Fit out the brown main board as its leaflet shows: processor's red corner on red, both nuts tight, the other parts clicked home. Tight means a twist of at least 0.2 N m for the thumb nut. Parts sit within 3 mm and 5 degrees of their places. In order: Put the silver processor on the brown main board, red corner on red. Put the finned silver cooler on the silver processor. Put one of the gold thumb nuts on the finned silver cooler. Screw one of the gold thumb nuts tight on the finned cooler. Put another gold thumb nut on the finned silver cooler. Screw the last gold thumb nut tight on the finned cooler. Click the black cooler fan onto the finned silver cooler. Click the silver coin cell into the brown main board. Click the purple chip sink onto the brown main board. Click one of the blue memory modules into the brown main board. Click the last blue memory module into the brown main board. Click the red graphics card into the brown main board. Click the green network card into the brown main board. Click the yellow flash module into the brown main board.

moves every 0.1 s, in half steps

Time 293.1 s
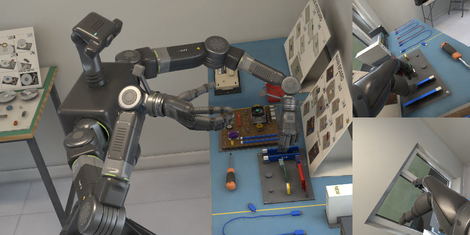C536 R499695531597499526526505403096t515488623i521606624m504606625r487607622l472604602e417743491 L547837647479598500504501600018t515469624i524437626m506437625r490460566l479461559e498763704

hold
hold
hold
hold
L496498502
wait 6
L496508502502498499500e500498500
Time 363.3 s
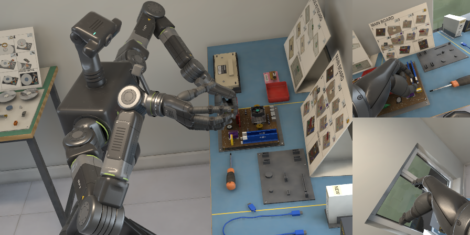C536 R498694531597499526526505403096t515488623i521606624m504606625r487607622l472604602e417743491 L503818679504594465400502495009t515470624i515436626m506457572r490460566l478461559e439743757

L502474499m500500502
L503486501
hold
Lm500499501
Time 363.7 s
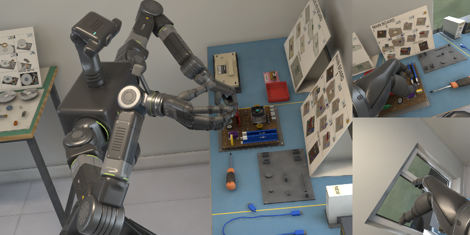C536 R499694531597499526526505403096t515488623i521606624m504606625r487607622l472604602e417743491 L503816680504594465400502496009t515470624i515436626m506457574r490460566l478461559e438741757

hold
hold
hold
hold
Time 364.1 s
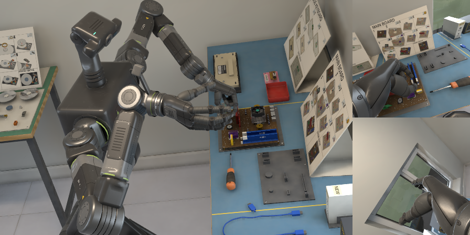C536 R499694531597499526526505403096t515488623i521606624m504606625r487607622l472604602e417743491 L503816680504594465400502496009t515470624i515436626m506456574r490460566l478461559e438741757

hold
hold
hold
hold
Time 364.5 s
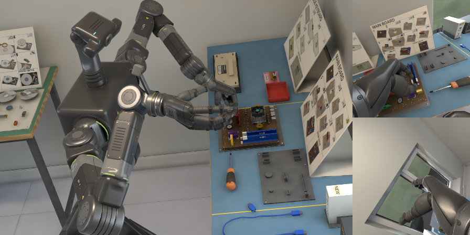C536 R499694531597499526526505403096t515488623i521606624m504606625r487607622l472604602e417743491 L503816680504594465400502496009t515470624i515436626m506456574r490460566l478461559e438741757

done
